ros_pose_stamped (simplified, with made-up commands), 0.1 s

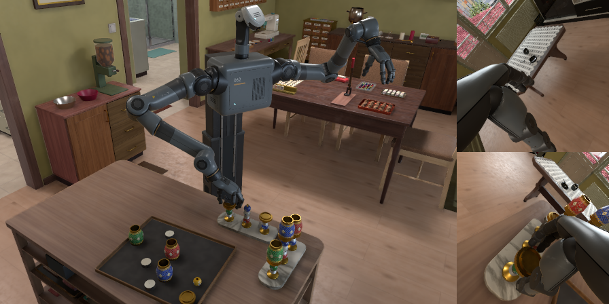R 399 -250 103, 0 0 -100, 72 69 0, 58, tips 17 9 124, 27 84 125, 6 84 124, -13 40 67. L 424 462 554, 0 0 -100, -100 0 0, 96, tips 17 13 122, 29 -106 123, 6 -107 125, -18 -107 121. Camera 1441 -858 1020, -76 43 -49, 49 87 2
right_pose: {position: {x: 0.3992, y: -0.2500, z: 0.1029}, orientation: {x: 0.393, y: 0.920, z: 0.001, w: 0.001}}
right_gripper: {position: 0.0582}
right_thumb: {thumb_x: 0.0169, thumb_y: 0.0090, thumb_z: 0.1236}
right_index: {index_x: 0.0269, index_y: 0.0838, index_z: 0.1247}
right_middle: {middle_x: 0.0056, middle_y: 0.0837, middle_z: 0.1244}
right_ring: {ring_x: -0.0131, ring_y: 0.0401, ring_z: 0.0666}
left_pose: {position: {x: 0.4238, y: 0.4621, z: 0.5541}, orientation: {x: 0.707, y: -0.707, z: 0.000, w: 0.000}}
left_gripper: {position: 0.0960}
left_thumb: {thumb_x: 0.0168, thumb_y: 0.0126, thumb_z: 0.1220}
left_index: {index_x: 0.0291, index_y: -0.1060, index_z: 0.1235}
left_middle: {middle_x: 0.0056, middle_y: -0.1069, middle_z: 0.1246}
left_ring: {ring_x: -0.0180, ring_y: -0.1070, ring_z: 0.1210}

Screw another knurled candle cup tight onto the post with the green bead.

right_pose: {position: {x: 0.3982, y: -0.2505, z: 0.1030}, orientation: {x: 0.392, y: 0.920, z: 0.002, w: -0.002}}
right_thumb: {thumb_x: 0.0168, thumb_y: 0.0093, thumb_z: 0.1236}
right_index: {index_x: 0.0266, index_y: 0.0840, index_z: 0.1247}
right_ring: {ring_x: -0.0133, ring_y: 0.0401, ring_z: 0.0659}
left_pose: {position: {x: 0.4226, y: 0.4620, z: 0.5546}, orientation: {x: 0.707, y: -0.707, z: 0.000, w: 0.000}}
